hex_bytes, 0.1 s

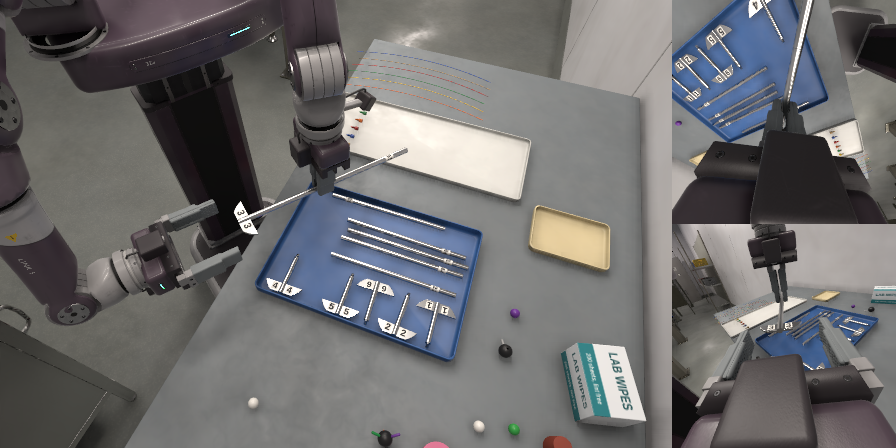R -184 540 351, 87 1 50, 50 -1 -87, 94. L -25 540 449, 0 100 1, -49 -1 87, 9. Base. Camera 717, 0 83 56, 100 0 0

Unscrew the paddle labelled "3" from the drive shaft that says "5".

7F280181780180786B000800800800800800800FFF800800800
